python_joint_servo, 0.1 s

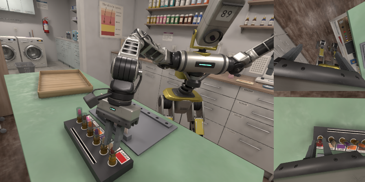R joints -61 138 31 52 -54 66 31, 574 -482 113, 17 -12 -98, -57 -82 0, 21. L joints -17 136 46 110 138 -92 46, 337 222 305, 0 0 -100, 0 -100 0, 110. Torso joints 325. Base. Camera 883 -457 398, -92 9 -37, 6 99 9
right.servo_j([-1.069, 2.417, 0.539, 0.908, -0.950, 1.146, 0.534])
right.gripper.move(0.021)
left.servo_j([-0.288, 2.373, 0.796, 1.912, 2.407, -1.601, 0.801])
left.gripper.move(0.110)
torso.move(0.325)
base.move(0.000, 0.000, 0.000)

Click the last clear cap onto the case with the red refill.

right.servo_j([-1.091, 2.414, 0.537, 0.914, -0.949, 1.118, 0.537])
right.gripper.move(0.000)
